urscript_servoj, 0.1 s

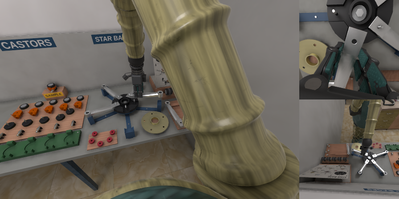R joints 146 -12 -9 109 24 -40 98, 712 -218 142, 0 0 -100, 88 -47 0, 35. Torso joints 577. Base. Head -24 42. Camera 127 -34 625, 68 -30 -66, -40 -91 0
servoj([2.5395, -0.2115, -0.1640, 1.8946, 0.4156, -0.7059, 1.7173])
rq_move(174)
set_torso([0.577])
set_base([0.000, 0.000, 0.0000])
set_head([-0.4169, 0.7251])

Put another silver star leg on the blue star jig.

servoj([2.5220, -0.2109, -0.1632, 1.8963, 0.4190, -0.6867, 1.7148])
rq_move(208)
set_base([0.000, 0.000, -0.0003])
set_head([-0.4147, 0.7251])
